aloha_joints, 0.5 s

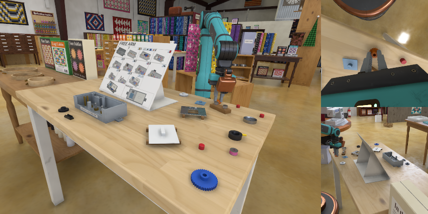R joints -31 -19 132 0 67 0, 379 189 20, 0 0 -100, -50 87 0, 16. Base. Camera 1200 398 277, -78 -52 -36, -56 82 4
[-0.534, -0.338, 2.309, 0.003, 1.166, 0.009, 0.15, 0.000, 0.000, 0.000]

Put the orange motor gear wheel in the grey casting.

[-0.422, -0.271, 2.169, 0.003, 1.241, -0.103, 0.00, 0.000, 0.000, 0.000]
